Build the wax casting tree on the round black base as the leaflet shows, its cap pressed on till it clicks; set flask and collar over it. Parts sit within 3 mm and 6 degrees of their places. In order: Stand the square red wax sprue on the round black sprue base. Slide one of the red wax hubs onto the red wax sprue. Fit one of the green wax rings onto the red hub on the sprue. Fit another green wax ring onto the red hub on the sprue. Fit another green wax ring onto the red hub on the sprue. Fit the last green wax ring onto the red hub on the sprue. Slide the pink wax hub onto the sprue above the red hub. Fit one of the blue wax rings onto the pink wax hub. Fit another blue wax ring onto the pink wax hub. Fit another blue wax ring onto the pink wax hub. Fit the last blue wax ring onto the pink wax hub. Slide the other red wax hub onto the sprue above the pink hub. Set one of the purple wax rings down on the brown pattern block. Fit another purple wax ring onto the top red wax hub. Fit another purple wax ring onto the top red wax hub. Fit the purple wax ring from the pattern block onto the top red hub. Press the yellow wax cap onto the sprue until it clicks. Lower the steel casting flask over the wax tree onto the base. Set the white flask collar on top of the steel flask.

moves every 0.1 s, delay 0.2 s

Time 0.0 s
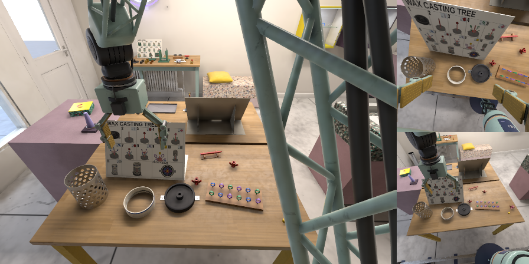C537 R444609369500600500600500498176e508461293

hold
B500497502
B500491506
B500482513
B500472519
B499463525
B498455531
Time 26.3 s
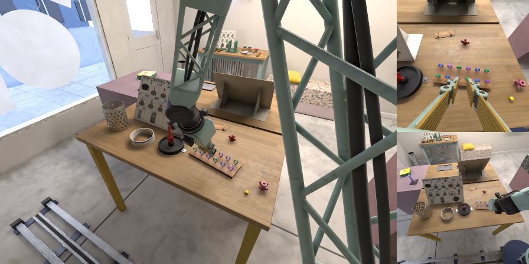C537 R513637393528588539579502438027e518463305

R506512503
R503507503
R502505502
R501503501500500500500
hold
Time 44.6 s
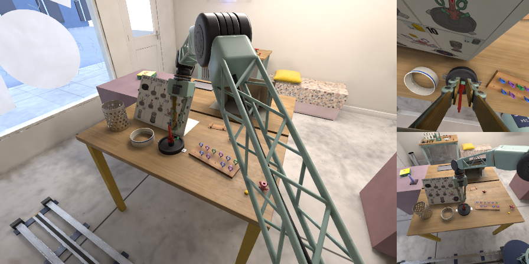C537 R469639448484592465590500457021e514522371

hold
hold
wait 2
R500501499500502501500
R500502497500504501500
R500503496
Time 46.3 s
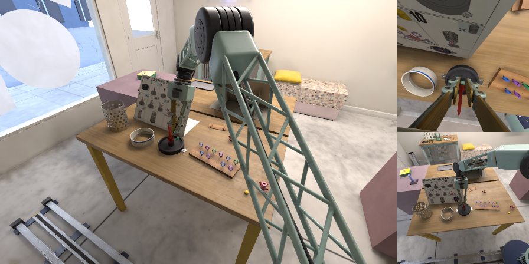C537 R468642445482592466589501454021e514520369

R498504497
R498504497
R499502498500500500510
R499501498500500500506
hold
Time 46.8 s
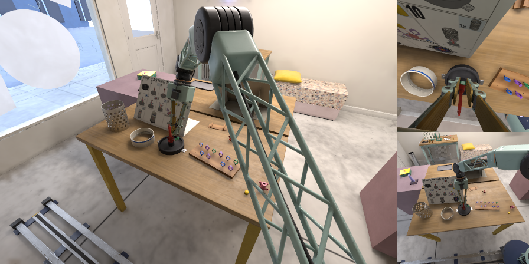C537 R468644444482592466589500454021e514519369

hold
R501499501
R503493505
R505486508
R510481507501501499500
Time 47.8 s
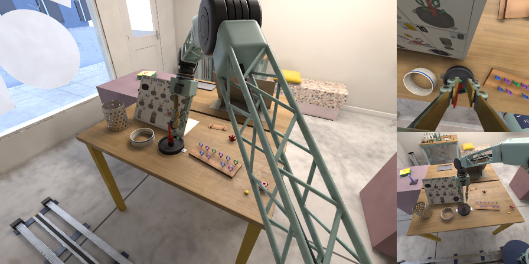C537 R475636445485594471588500452027e517511364

R532499470515504489500
R535500468517504487500
R538500465518505486500
R537500465518505486500
R535500468516504487500
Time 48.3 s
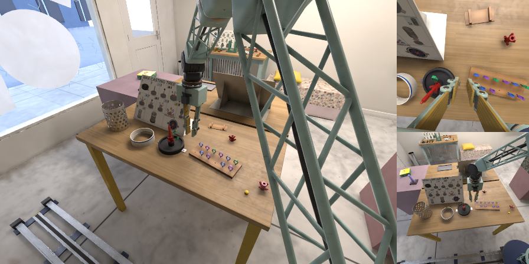C537 R493636430498600497584500446027e522484339

R531501471513503488500
R528505475510503490500
R526509480508503492500
R519512490505502494500
R511515498502501496500
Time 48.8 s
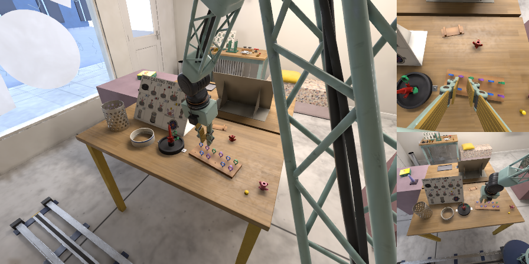C537 R511638413517595525580502440027e524469318

R506514502500501497500
R503511503
R501507503
R501504502
hold
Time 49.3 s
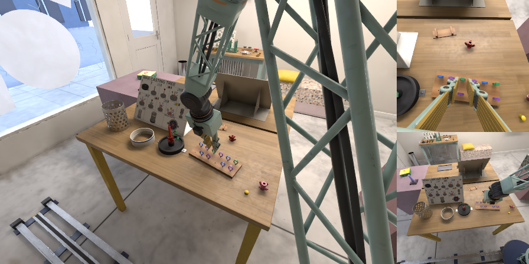C537 R517644411522593529579500438027e522471321

hold
R500501500
hold
hold
hold
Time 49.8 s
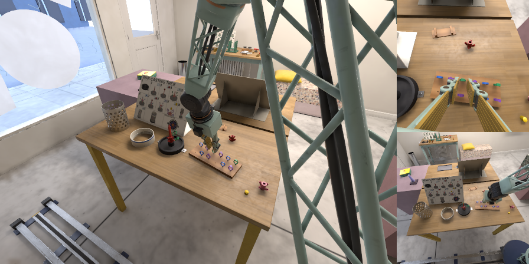C537 R517645411523593529579500438027e522471322

R501506502
R503512504
R503514505
R503511504
R503509503
R502507503
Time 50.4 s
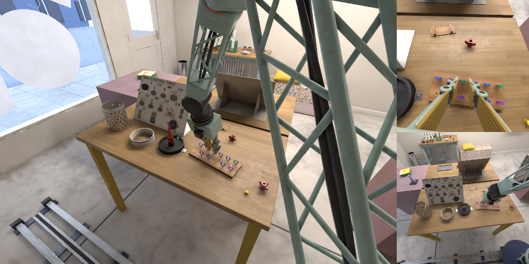C537 R518650413523593529579500438027e521474325

R501503501
hold
hold
R500500500500500500473
hold
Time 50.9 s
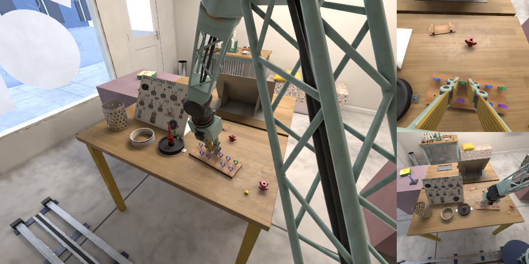C537 R519652414523593529579500438027e521475328

hold
hold
hold
hold
R500493500
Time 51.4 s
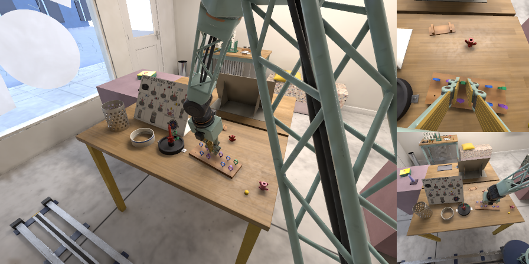C537 R519652414523593529579500438021e521475328

R500485500
R500478500
R499477502499499500500
R493475506497494499500
R485476511494488498500
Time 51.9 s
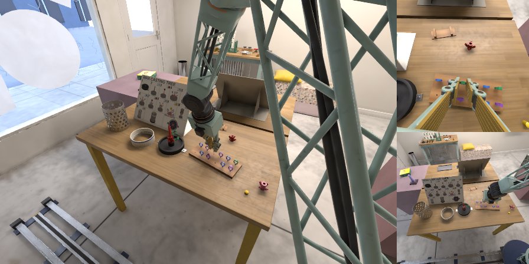C537 R519646414523593530579500439021e523472324

R477482518491484498500
R472488523490482498500
R468492526489480498500
R467492525489478498500
R465492526488475498500
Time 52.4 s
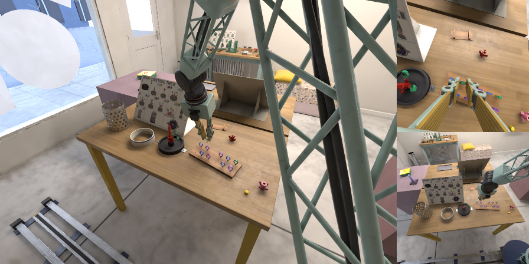C537 R508635422520596521592490462021e522472323

R464492527487473497500
R463493528486472497500
R462494528486472497500
R462494526486471497500
R461495524486471497500
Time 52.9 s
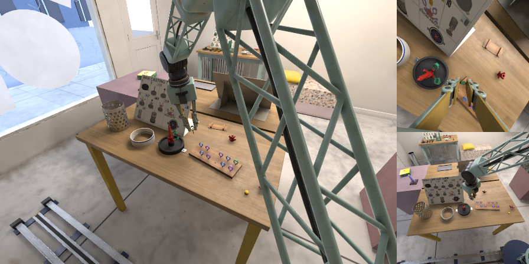C537 R489630436519598505597481513021e513484336

R458498520486472497500
R454502516486472497500
R450506508486472496500
R448510501487472496500
R451514496488475496500
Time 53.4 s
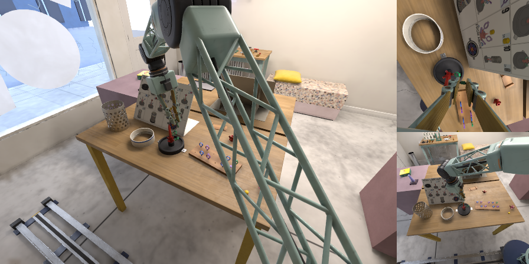C537 R466628446525596490575487565021e497507353

R459516493490480496500
R475518491493487498500
R493518491497494499500
R505516492499498500500
R507512495
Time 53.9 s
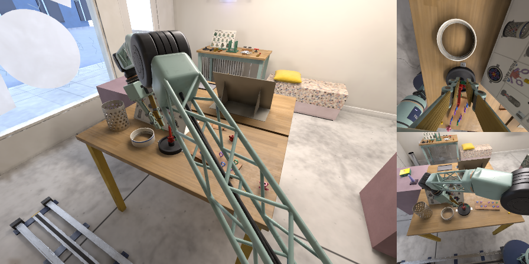C537 R446635443536592483546498589021e478531360

R506507497
R504504498
R502502499
hold
hold
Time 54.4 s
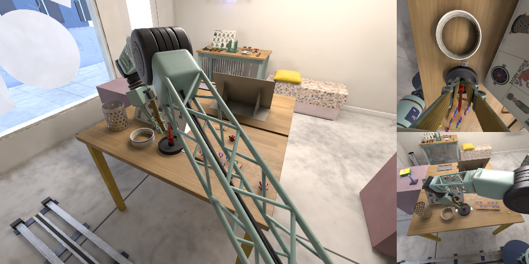C537 R449640441536592483546499589021e478529359

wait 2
R502502499499502501500
R503503499498503501500
R503504499498502501500
R502503499
R503503499
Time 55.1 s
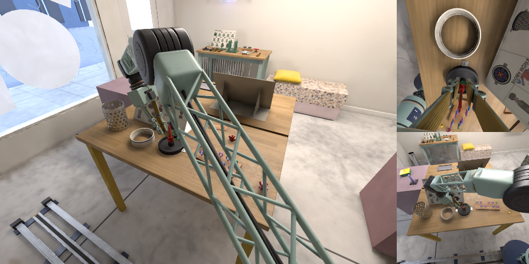C537 R450641441534592481548500588021e479529360

R503502499
R502502499
R502502499
hold
hold
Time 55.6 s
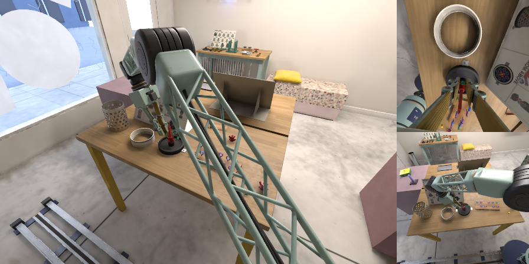C537 R451642440534592481548501588021e480529360

hold
R501502499
R503504498
R503504498
R503502499500500500510
R501501499500500500506
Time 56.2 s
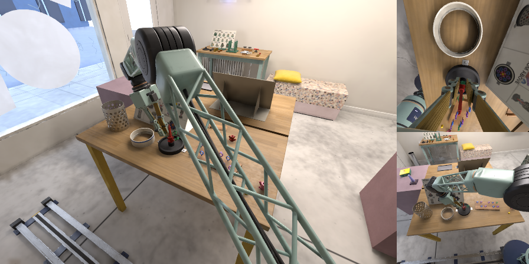C537 R452643440534592480548501588021e480528360

hold
R500500500
R500498501
R496492503
R492485505500500501500
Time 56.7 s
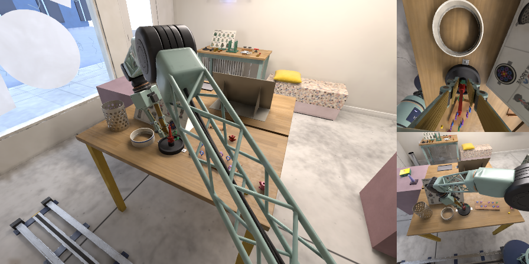C537 R453644439534592481548501588027e481528360

R494477511500498502500
R502472515499495504500
R518474518498492506500
R534479517498490508500
R546487508498488510500
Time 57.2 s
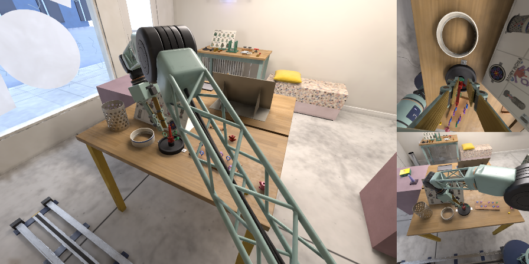C537 R451634444532593481545503589027e482528360

R553491496498486512500
R557494485498483514500
R560496480498481515500
R562497477498480516500
R562498477497479516500
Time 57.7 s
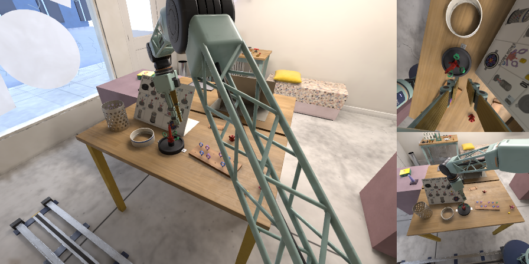C537 R475628445518597483519513597027e503508356

R562498478496479516500
R560499479496479516500
R561499479496479516500
R561499479495479516500
R562501478495479516500
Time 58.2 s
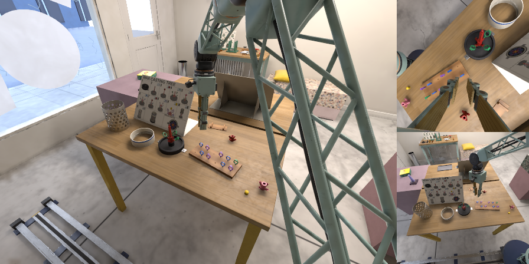C537 R508628433495598482476516596027e532488346

R563502477495479515500
R559503475496481514500
R548509472496483512500
R533517467496485509500
R518525465496487507500
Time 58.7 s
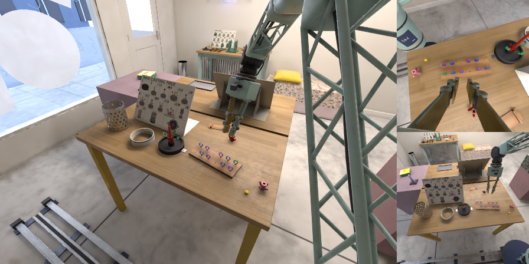C537 R541628421475593471438508578027e558486346

R507528467496490506500
R500526476497493504500
R497520485498495501500
R496514492
R496509496
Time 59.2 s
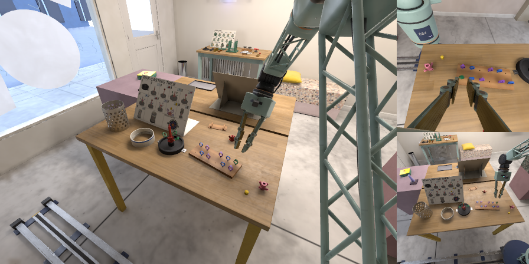C537 R551640404468587462422499563027e567489348

R497506497
R498504498
hold
hold
hold
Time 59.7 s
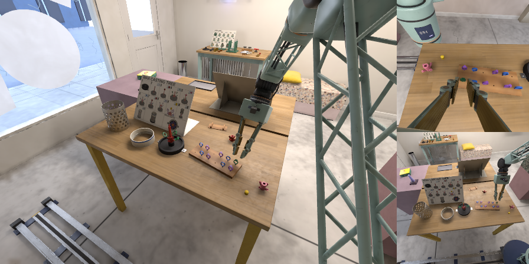C537 R549645401470587460421500561027e566490350

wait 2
R498507497
R496513494
R494515493
R495513494
R497510495
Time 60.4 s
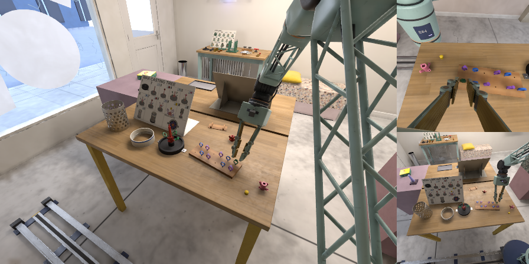C537 R548649399470586460421501561027e565491351

R498507497
hold
hold
hold
R500500500500500500473
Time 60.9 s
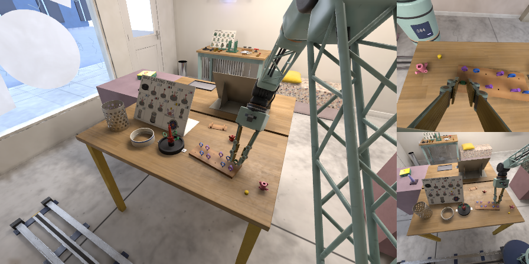C537 R546653397470586460421501561027e564492352

hold
hold
hold
hold
hold
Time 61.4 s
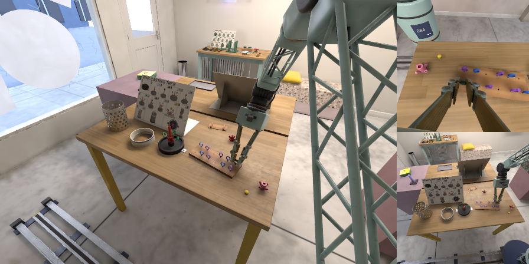C537 R546653397470586460421501561021e564492352

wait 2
R500493500
R500485500
R500477500501500500500
R497474500501500500500
R485474503502499498500
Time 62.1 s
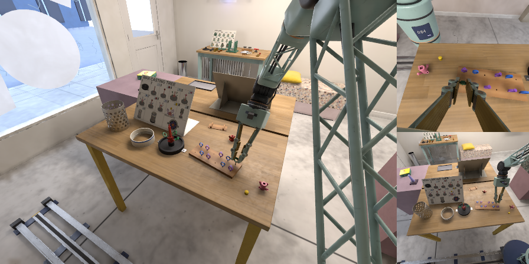C537 R546648398470587461421500561021e564491350

R471479506504498497500
R453486509508497494500
R441492512511497493500
R434494512513497492500
R435495512515497492500
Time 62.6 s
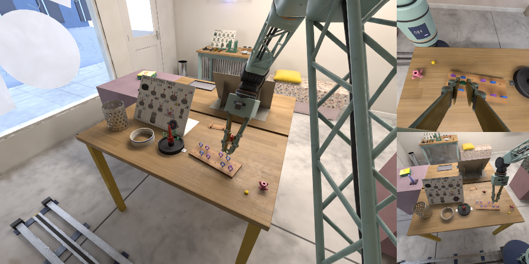C537 R531638401477592468419500559021e554482341

R436495511516497492500
R438495511516497492500
R439496511515497493500
R439496510515497493500
R438498511515497492500
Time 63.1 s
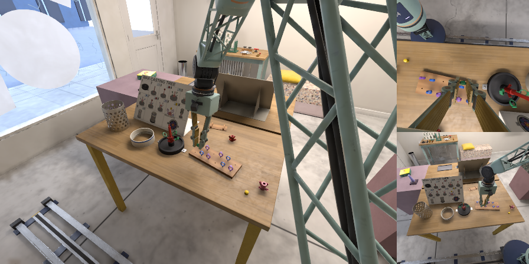C537 R497635407495599491416501554021e529475329

R434497513515496492500
R434498514514496493500
R442500513512497494500
R456503514509498496500
R476510516506499499500
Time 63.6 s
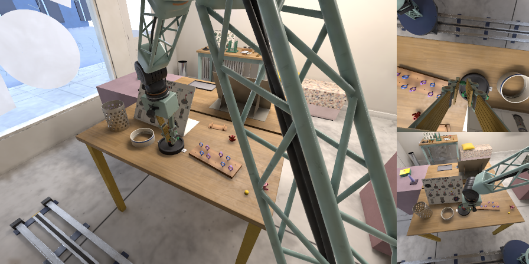C537 R463633413510598515413502549021e505476322

R493515516504499501500
R503514513
R505509508
R504506505
R503504503500500500500
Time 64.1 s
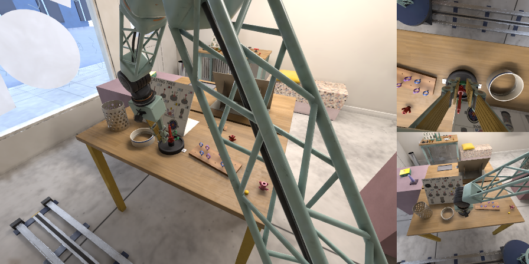C537 R455638420513597522412501547021e495483325

R501502502
hold
hold
hold
hold
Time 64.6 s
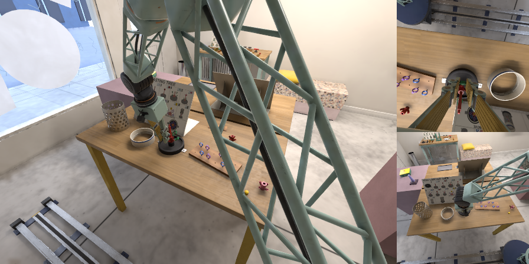C537 R456640422512597522412501547021e495483326

R501502501
R502504502
R502504503
R502503503
R501502503
R501503502
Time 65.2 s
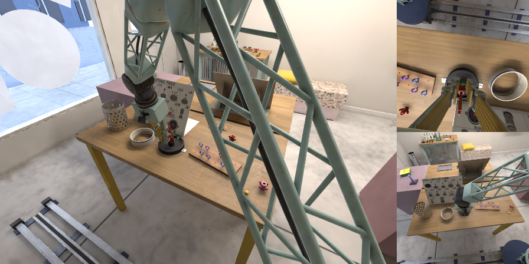C537 R456641423512597522412501547021e495484327

R501502502
R501502502
R501501501
hold
hold
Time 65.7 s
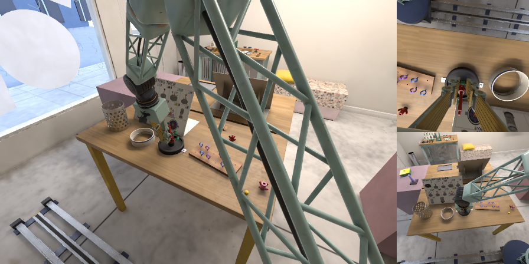C537 R457642424512597522412501547021e495485328

hold
R501502502
R502504503
R502504503
R501502502500500500510
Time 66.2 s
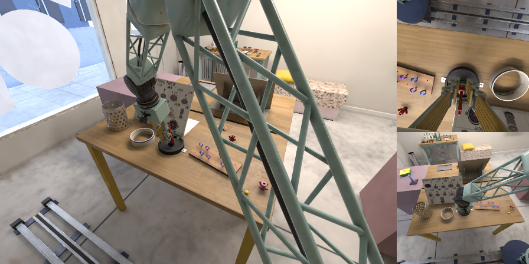C537 R457643424512597522412501547021e495485329

R501501501500500500506
R500501501
hold
R500499499
R498492496
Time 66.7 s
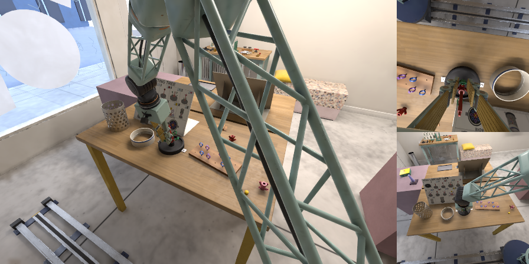C537 R457644425512597522412501547027e495486330

R497484492
R500479487500502500500
R508480483500505501509
R524487479499508502500
R541495477498512502500
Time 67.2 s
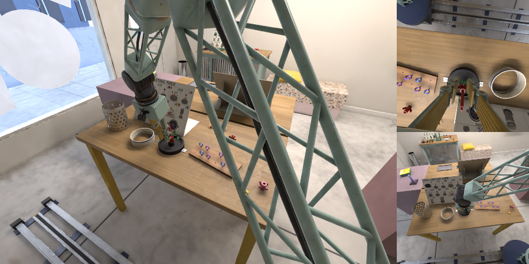C537 R458637421513597522413500549027e496483325

R553500475498516503500
R558501472498518503500
R560499471497520503500
R560500471496522503500
R561500471496524503500
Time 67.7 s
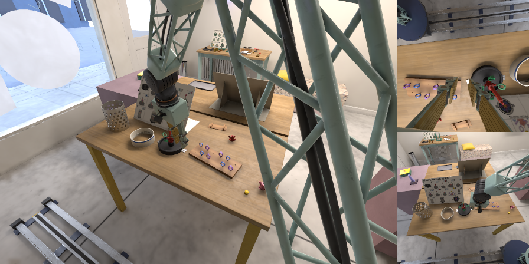C537 R482635407512598518429495570036e510472317

R561501471497524503500
R560501471497524503500
R560500471496525503500
R561500471496525503500
R561501471496524503500
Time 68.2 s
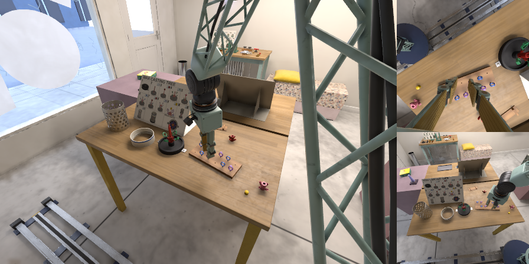C537 R514635392509599510466493594036e529463309

R561500471496523503500
R561500471497522502500
R559501471497520501500
R557501472497519501500
R552504476497516501500
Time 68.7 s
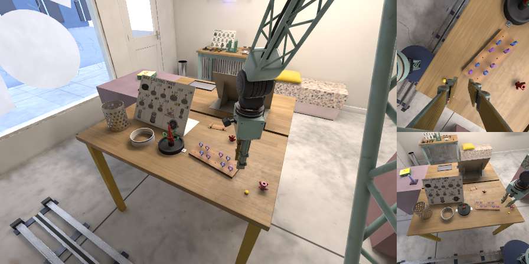C537 R547635376502600504508496600036e547458302

R545507479497512500500
R530514486498508499500
R517519492498505498500
R507518497
R502514499
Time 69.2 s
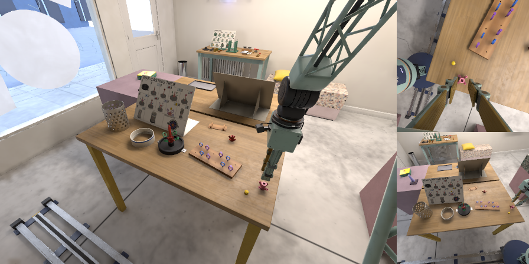C537 R569639365498600501531500595036e561456299

R500509500
R500506501
R500503500
hold
R500500500
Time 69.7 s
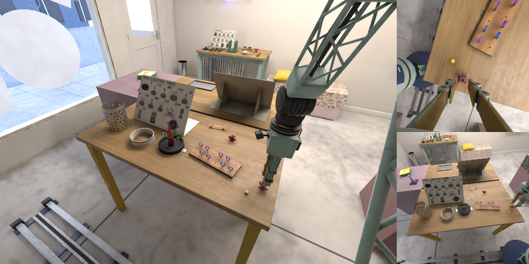C537 R570645365500600500532500595036e562459305

hold
hold
R500507500
R499513501500501500500
R499515501
R500512500
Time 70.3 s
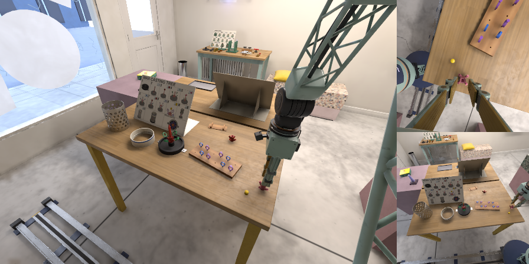C537 R570647365500600500532500595036e562460306

R500510500
R500507500
hold
hold
R500500500
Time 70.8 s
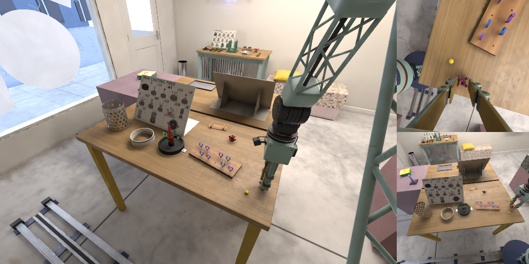C537 R570653365500600500533500594036e563463312

R500500500500500500464
hold
hold
hold
hold
hold
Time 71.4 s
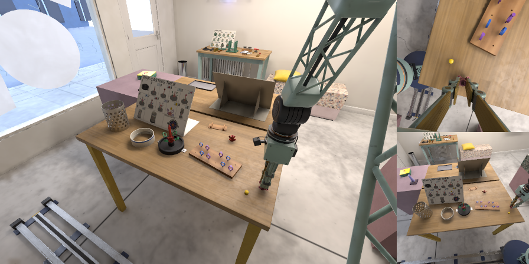C537 R570653365500600500533500594019e563463312

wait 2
R500491500
R498481501
R492470506
R483467513
R469471522499501500500
